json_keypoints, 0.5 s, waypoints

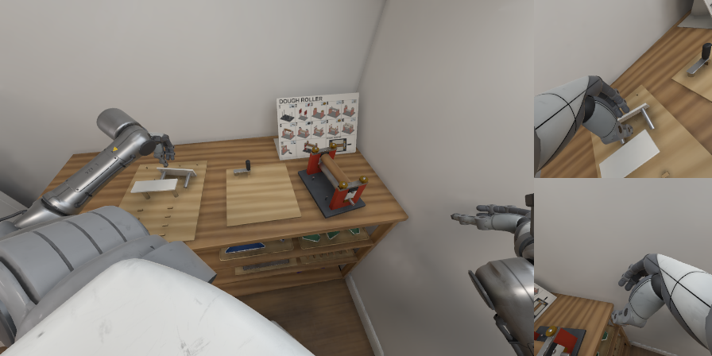R 587 -186 308, 50 50 -70, 70 -71 -1, 50, tips 13 18 134, 25 84 135, 6 84 136, -11 84 132. L 346 685 188, -4 -2 -100, -82 -57 5, 24, tips 15 -31 134, 25 -71 135, 6 -71 135, -11 -71 132. Base. Head 36 47. Camera 118 49 688, 55 40 -73, 59 -81 0
{"right": {"points": [527.5, -246.1, 392.3, 562.9, -160.9, 308.0, 612.0, -210.4, 307.4], "thumb": [13.2, 17.9, 133.8], "index": [25.1, 83.7, 135.5], "middle": [6.4, 83.9, 135.6], "ring": [-11.1, 84.4, 131.6]}, "left": {"points": [350.6, 688.1, 308.3, 327.8, 672.8, 189.5, 363.4, 697.7, 187.4], "thumb": [15.3, -30.9, 134.2], "index": [25.1, -70.6, 135.3], "middle": [6.4, -70.8, 135.2], "ring": [-11.4, -71.2, 131.6]}, "base": [0.0, 0.0, 0.000], "head": [0.630, 0.819]}

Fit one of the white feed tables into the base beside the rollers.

{"right": {"points": [527.3, -246.1, 392.3, 562.8, -161.0, 308.0, 611.8, -210.4, 307.5], "thumb": [13.4, 17.8, 133.8], "index": [25.3, 83.2, 135.5], "middle": [6.4, 84.0, 135.6], "ring": [-11.2, 84.3, 131.6]}, "left": {"points": [274.3, 725.7, 256.4, 239.6, 695.1, 138.1, 302.5, 749.9, 134.9], "thumb": [11.6, -9.7, 134.2], "index": [25.1, -91.3, 135.4], "middle": [6.4, -91.6, 135.3], "ring": [-11.5, -92.1, 131.7]}, "base": [0.0, 0.1, 0.000], "head": [0.628, 0.819]}
